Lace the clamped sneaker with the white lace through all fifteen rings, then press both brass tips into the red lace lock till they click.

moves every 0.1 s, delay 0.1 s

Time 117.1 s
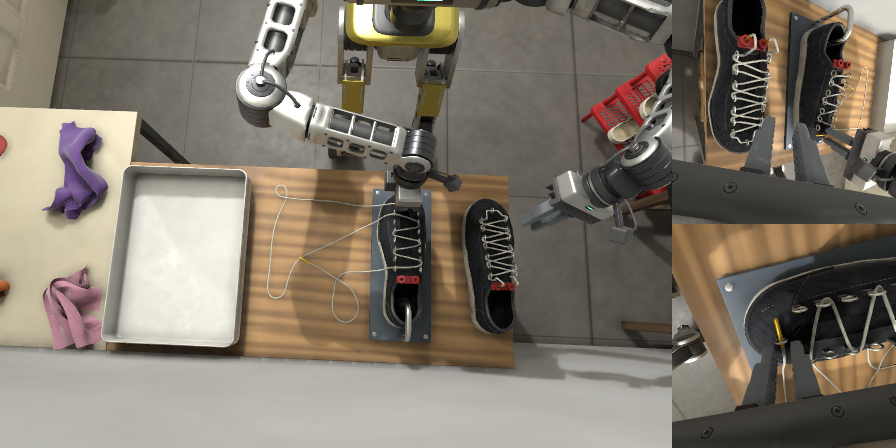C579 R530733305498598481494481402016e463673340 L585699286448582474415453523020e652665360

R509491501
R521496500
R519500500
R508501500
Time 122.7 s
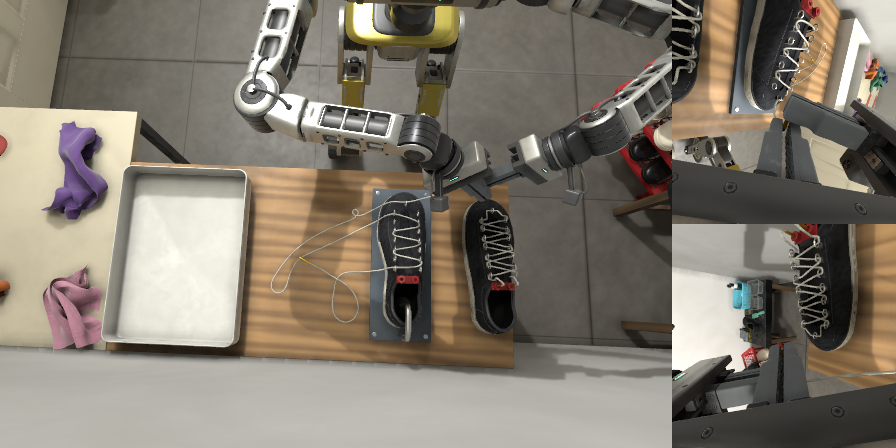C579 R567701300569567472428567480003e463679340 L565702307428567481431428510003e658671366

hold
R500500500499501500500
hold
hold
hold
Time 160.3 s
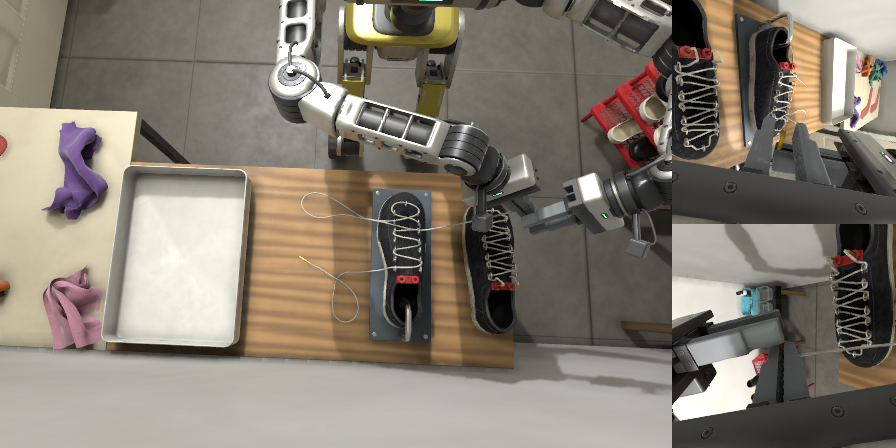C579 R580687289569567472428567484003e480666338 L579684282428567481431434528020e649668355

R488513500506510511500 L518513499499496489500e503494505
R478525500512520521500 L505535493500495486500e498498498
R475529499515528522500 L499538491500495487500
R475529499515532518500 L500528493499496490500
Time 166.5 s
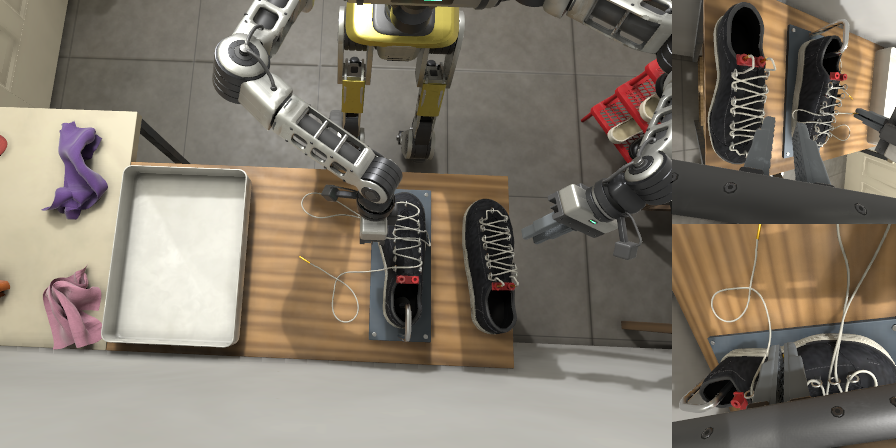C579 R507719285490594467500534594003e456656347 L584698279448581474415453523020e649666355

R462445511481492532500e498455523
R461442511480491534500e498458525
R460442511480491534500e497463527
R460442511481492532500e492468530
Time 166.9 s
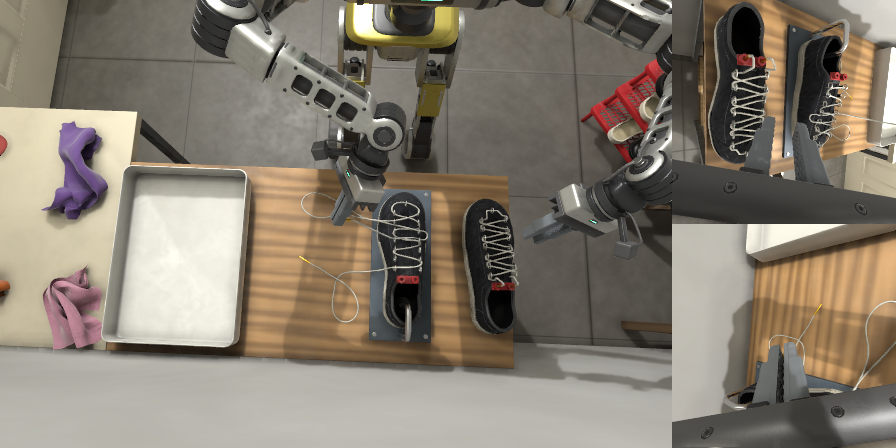C579 R490694291455566439466551579003e454638358 L584698279448581474415453523020e649667355

R459444511485494523500e480476534
R457446511490496512500e467485539
R455449512493498505500e456501538
R454449511494498502500e454511537
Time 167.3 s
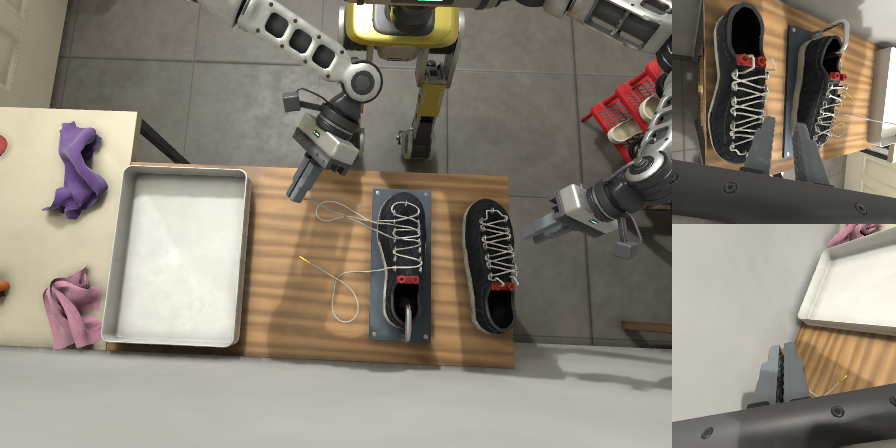C579 R471670296448543426449553567003e441632374 L584698279448581474415453523020e649667355

R454450510495498501500e458516537
R454449511495498501500e463521533
R454449511494499501500e469523529
R453450510494499501500e475523524
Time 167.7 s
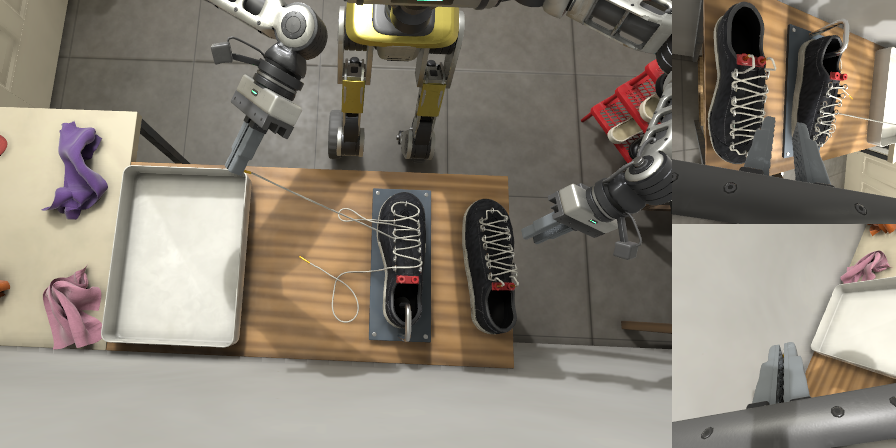C579 R451648302449536422446558561003e424640390 L584698279448581474415453523020e649667355

R454450510495498501500e480522520
R454449511495498501500e485518516
R454450511494498501500e489516510
R454450511494498501500e493511507
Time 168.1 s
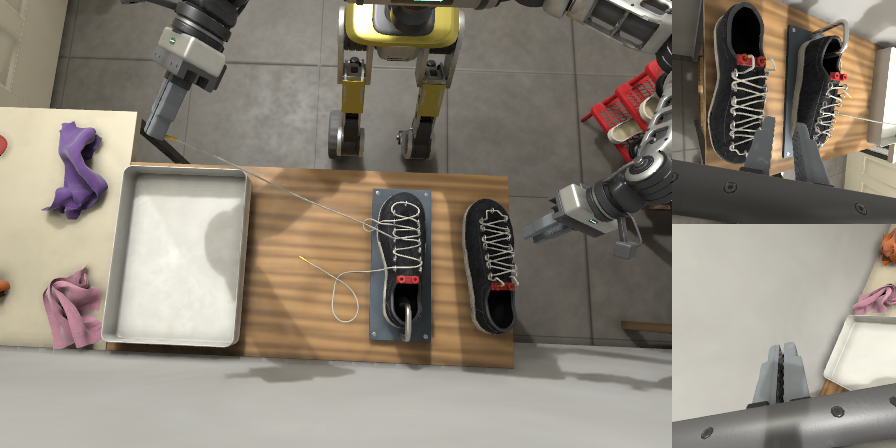C579 R431625307452529417444562555003e417649397 L584698279448581474415453523020e649667355

R454450510495498501500e497504505
R456451510495498501500e500500501
R463459509496499501500
R469467507497500501500
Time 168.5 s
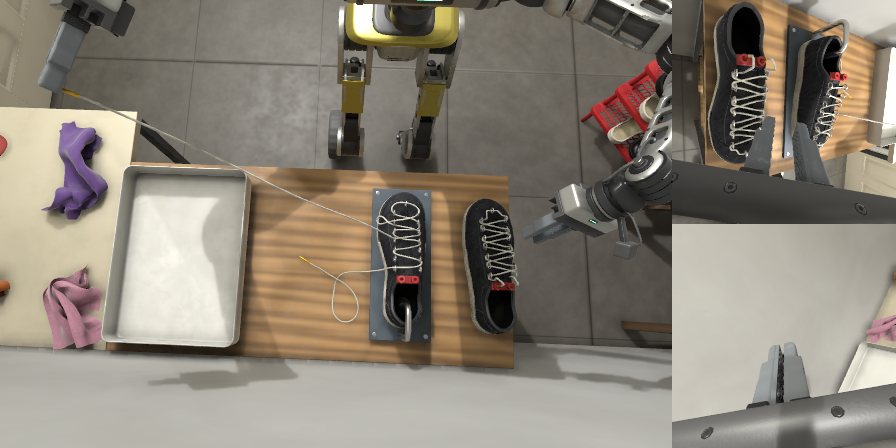C579 R412605312454524414442565549003e417649398 L584698279448581474415453523020e649667355

R475471506
R477474506
R479476505
R483482504501499501500
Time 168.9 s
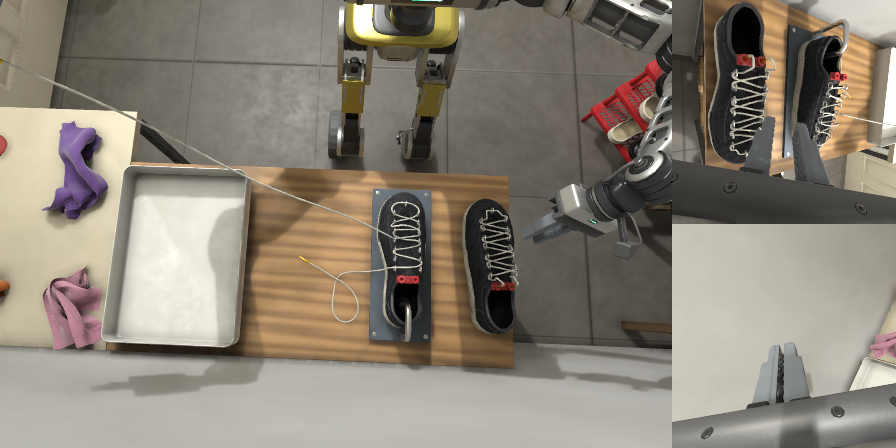C579 R401593315454522414442565548003e420644397 L584698279448581474415453523020e649667355

R503506498506494501500
R524533491513488500500
R537552486518483500500
R544561485522479501500e494512498
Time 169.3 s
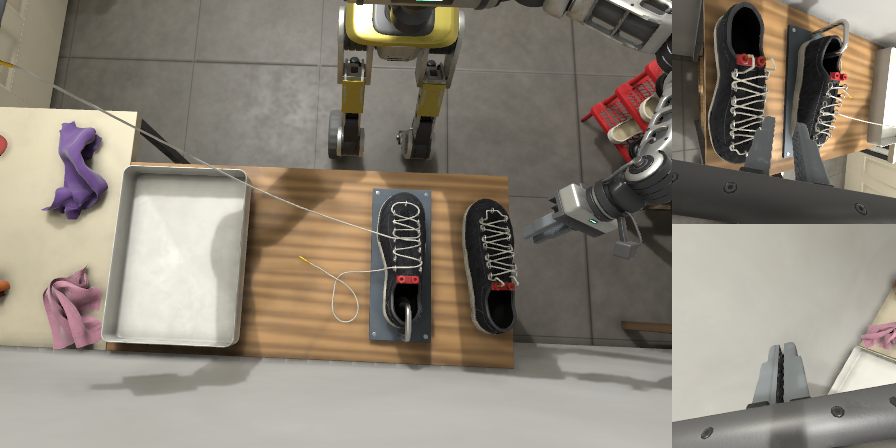C579 R409604311468537413433557548003e419646396 L584698279448581474415453523020e649667355

R547564485523478501500
R547564485523478500500
R547565485524478500500
R548565486524478500500
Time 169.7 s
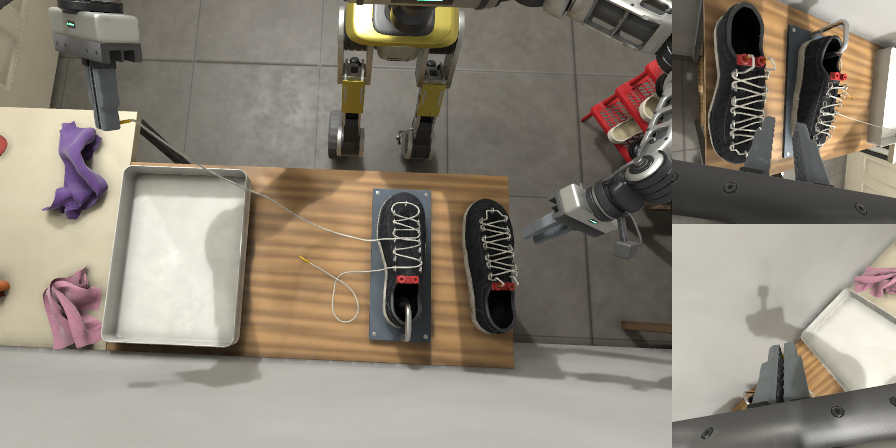C579 R429633304496566425418541540003e418650392 L584698279448581474415453523020e649667355

R549564486523478500500e506503479
R548564487523478500500e509502476 L497500500
R547565487523478500500e513504471 L480501503
R547564487523478500500 L460501507
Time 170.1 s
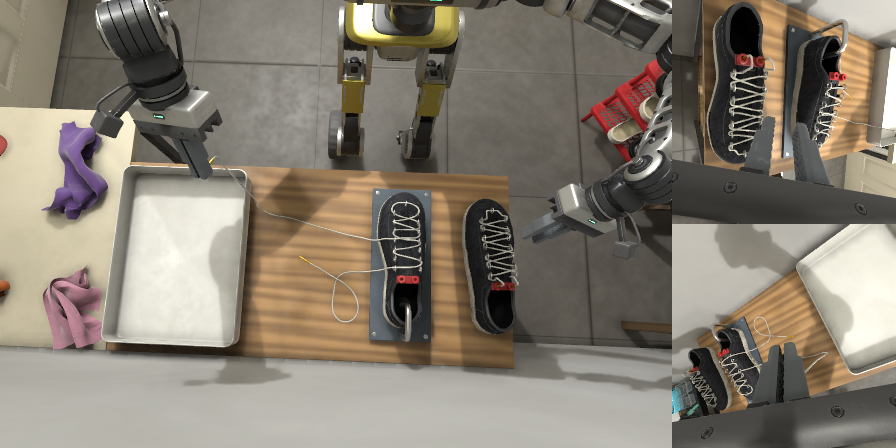C579 R451661298517588455407529523003e422652380 L581698280448581474415453523020e648666354

R549561488522479501500 L449500509500501499500
R551557489520480499500 L445500510
R550548489508484489500 L444501510
R548540488496490478500 L444501510499501500500e473488482
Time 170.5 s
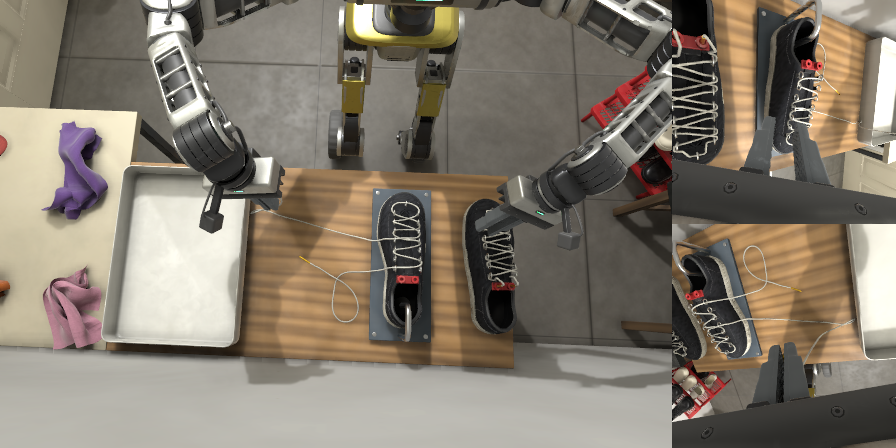C579 R473687292532594487405532502003e431657364 L557698285449582474415454523020e639663347

R546533489491494473500 L443500511
R548529489490494472500 L443499511
R551528488489494472500e495535497 L445501510500501500500
R548527489490495472500 L445501509
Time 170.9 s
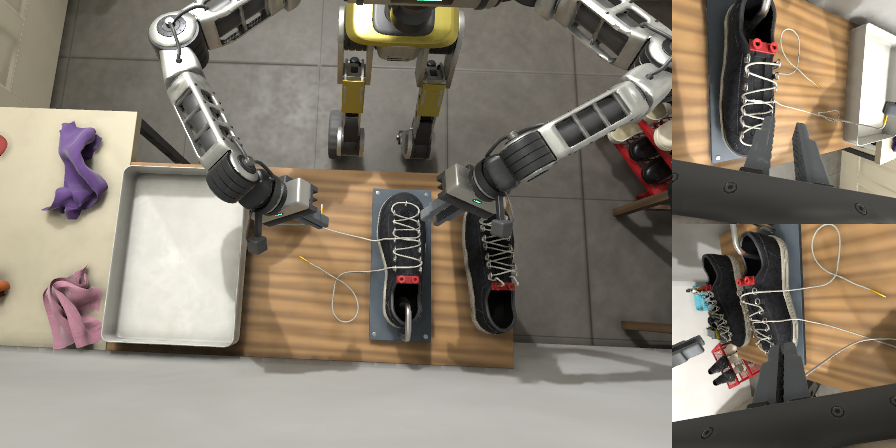C579 R494701286567571480426566485003e428673362 L532698290449582474415454525020e624658339

R541522491491496476500 L448506507
R531517492493497481500 L454512503
R517509495496499489500 L467519498
L479522494
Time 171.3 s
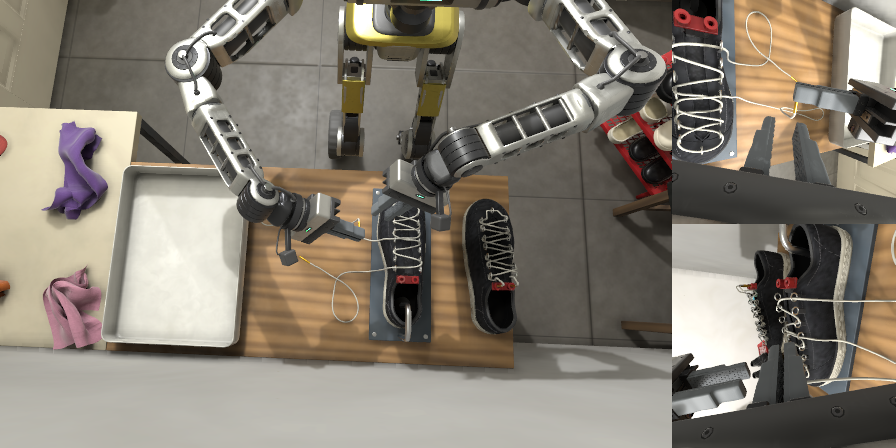C579 R508709283585547478448582475003e430686360 L512703292449582474415454525020e607658334

L490514496499501500500
hold
R500499500 L501500500
hold
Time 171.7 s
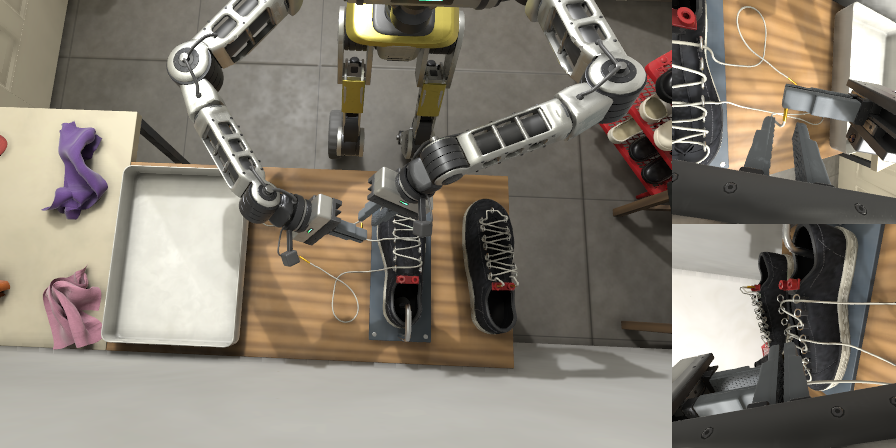C579 R508709283585547477448582475003e430686360 L510707291448582474415455527020e605660333

hold
hold
hold
hold
